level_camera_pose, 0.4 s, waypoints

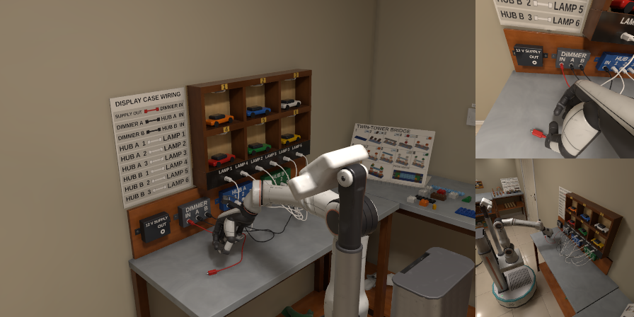R -98 774 1309, -35 90 -28, -38 14 92, 6, tips 24 47 154, 25 87 156, 9 62 105, -14 57 94, -30 56 84. Base. Camera 835, -1 31 95, 100 4 0
R476693577465590472462514592006t500500500i500500500m500500500r500500500l500500500 B500500500

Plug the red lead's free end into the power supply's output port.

R478700571458587473448501585006i500499500r500500499l500500499
